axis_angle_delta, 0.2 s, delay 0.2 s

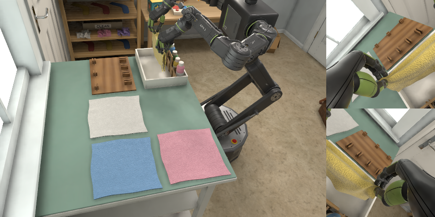R 488 -106 1009, 2 0 -100, 99 17 2, 2, tips 17 42 122, 23 58 125, 7 59 125, -10 43 56, -22 42 51. L 493 103 1010, 3 1 -100, -98 17 -2, 2, tips 18 -41 123, 25 -57 125, 7 -58 125, -10 -43 56, -22 -42 51. Base. Camera 809 1147 1682, -22 -68 -70, -97 24 7

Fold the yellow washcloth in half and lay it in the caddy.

right position: 0.0 0.1 0.0; rotation: -0.97 -0.02 -0.23 0.2; gripper: 0.0; thumb: 0.1 2.1 -1.0; index: -0.2 -1.2 -0.4; middle: -0.1 -1.2 -0.6; ring: 0.0 0.0 0.1; little: 0.1 0.0 0.1
left position: 0.0 0.2 0.0; rotation: -0.98 -0.11 -0.17 0.2; gripper: 0.0; thumb: 0.0 -2.4 -1.1; index: -0.4 1.5 -0.6; middle: -0.2 1.2 -0.6; ring: 0.0 0.0 0.0; little: 0.1 0.1 0.1
base: 0.0 -2.8 0.0
